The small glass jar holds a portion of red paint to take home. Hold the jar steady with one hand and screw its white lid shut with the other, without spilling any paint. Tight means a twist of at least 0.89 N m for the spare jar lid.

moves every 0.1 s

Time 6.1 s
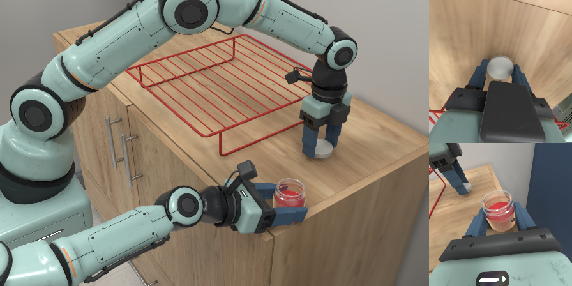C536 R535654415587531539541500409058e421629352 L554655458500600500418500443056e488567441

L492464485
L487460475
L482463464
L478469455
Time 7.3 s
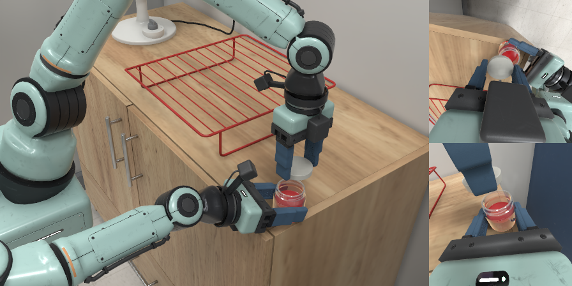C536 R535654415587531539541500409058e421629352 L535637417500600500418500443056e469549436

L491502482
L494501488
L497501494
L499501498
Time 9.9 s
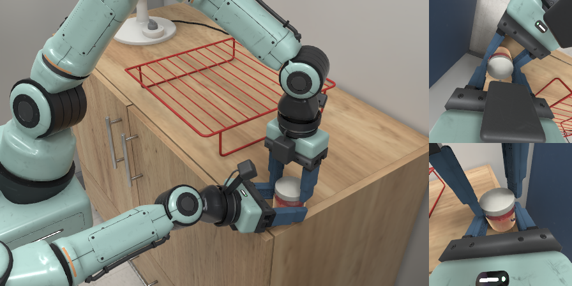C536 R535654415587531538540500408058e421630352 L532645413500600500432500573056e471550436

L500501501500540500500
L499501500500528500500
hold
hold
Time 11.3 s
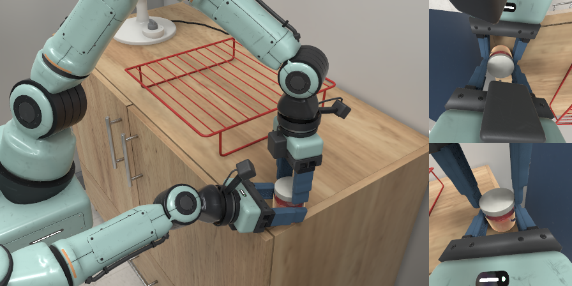C536 R535654414588530537539500408058e421631352 L533645413501600500471501596056e471550437

hold
hold
hold
R500500500500500500520 L500500500500500500514
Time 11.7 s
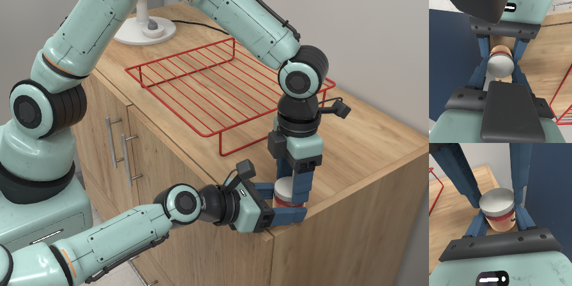C536 R535654414588531536538500408058e421631352 L533645414501600500471501596057e471550437

hold
hold
hold
R500500500500499500500
R495499499500497501500 L499496500500501501500
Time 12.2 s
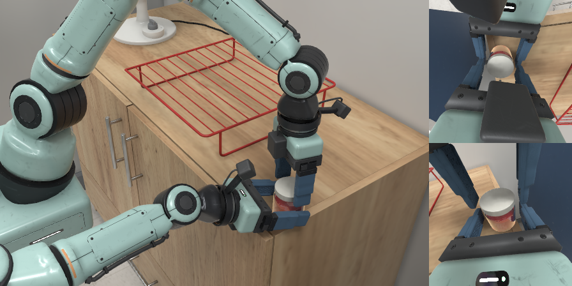C536 R535654414588530537539500408078e421631352 L533645414501600500471501596070e471550437

R489498495500497501500 L498490500500502501500
R476495489 L499477500500502501500
R463492483 L499465500
R455486479 L500456500
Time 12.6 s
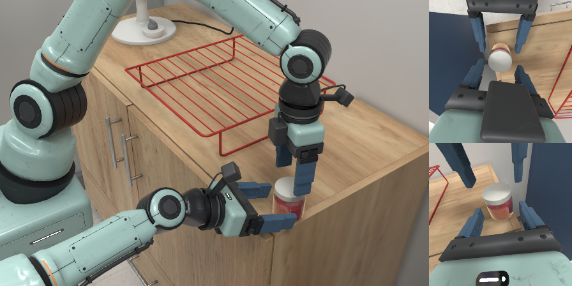C536 R526652410587531539541500409078e416630345 L533637414500600500473500596070e469549438

R453483478 L500453499
R461484481 L501460500
R472487487 L500471500
R484492493 L500484500
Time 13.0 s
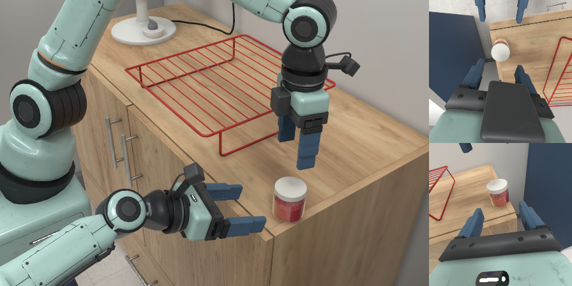C536 R514646404587531539541500409078e406629333 L533624414500600500473500596070e465546440

hold
hold
hold
hold
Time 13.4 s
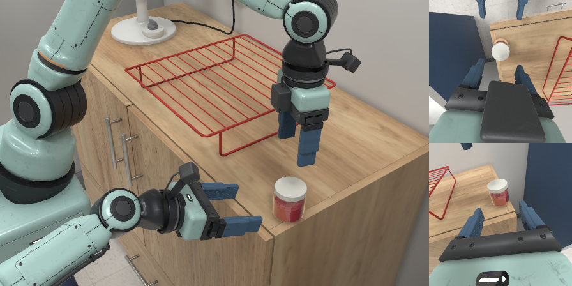C536 R513646404587531539541500409078e405628332 L533623413500600500473500596070e465546440

hold
hold
hold
hold
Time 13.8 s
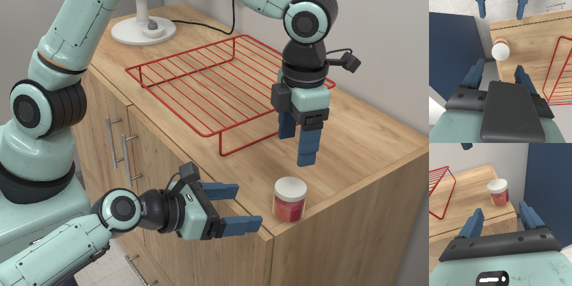C536 R513646404587531539541500409078e405628332 L533623413500600500473500596070e465546440

done
